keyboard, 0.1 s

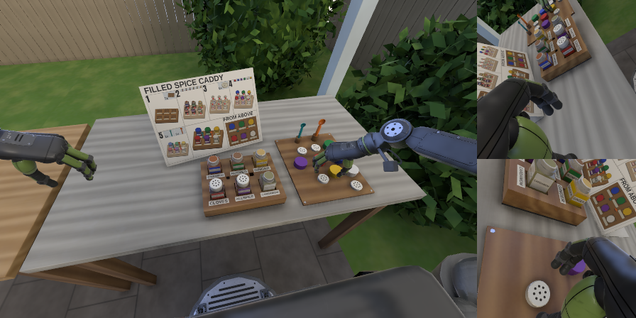R 317 520 378, 0 100 0, -94 0 33, 59, tips 15 10 124, 24 84 125, 6 84 125, -10 40 66, -21 39 59. L -399 360 243, 0 100 -1, -94 0 -35, 61, tips 15 -9 125, 24 -85 126, 6 -85 125, -10 -40 66, -21 -39 60. Base. Head -11 50. Camera 572, 0 77 64, 100 0 0

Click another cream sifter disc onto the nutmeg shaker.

R> f7 x9
